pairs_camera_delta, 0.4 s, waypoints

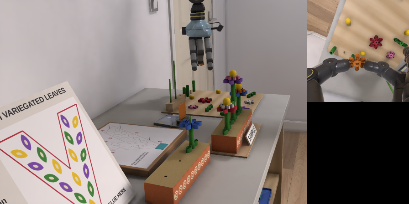R 190 -161 1489, 7 97 24, -2 24 -97, 26, tips 0 -27 158, 30 102 173, 0 22 161, -30 108 170. Camera 442, -7 -95 -29

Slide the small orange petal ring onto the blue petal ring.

position x=-34 y=+8 z=-97 rotation rx=-0.8 ry=-5.3 rz=-1.6 grip=-15 thumb thumb_x=+0 thumb_y=+4 thumb_z=-2 index index_x=+0 index_y=-1 index_z=+0 middle middle_x=+0 middle_y=-5 middle_z=-2 ring ring_x=+0 ring_y=+3 ring_z=-2
